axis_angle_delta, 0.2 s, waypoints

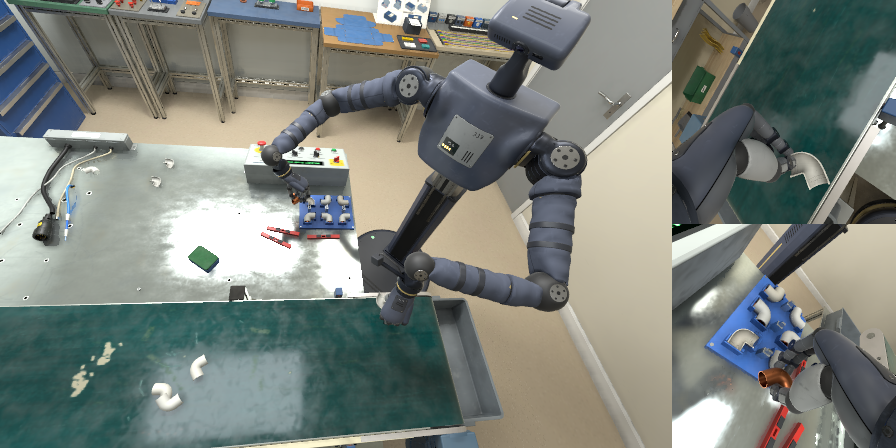R 398 -402 103, 18 9 -98, -70 71 -7, 17, tips 15 31 124, 24 63 125, 7 63 126, -10 42 59, -21 40 54. L 547 137 196, -22 -6 -97, -92 -33 22, 0, tips 15 -37 125, 17 -50 125, 7 -44 71, -10 -40 63, -22 -39 57. Base. Camera 899 121 1011, -48 -30 -83, -67 73 13

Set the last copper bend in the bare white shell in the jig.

right position: -3.1 0.0 -1.3; rotation: -0.24 0.07 0.97 18.5; gripper: 0.2; thumb: 0.0 0.5 -0.1; index: 0.0 -0.2 0.0; middle: 0.0 -0.3 -0.1; ring: 0.0 0.0 0.0; little: 0.1 0.0 0.0
left position: 0.0 0.0 0.0; thumb: 0.0 -0.4 -0.1; index: 0.0 0.1 0.0; middle: 0.0 0.0 0.0; ring: 0.0 0.0 0.0; little: 0.0 0.0 0.0
base: 0.0 0.0 0.0
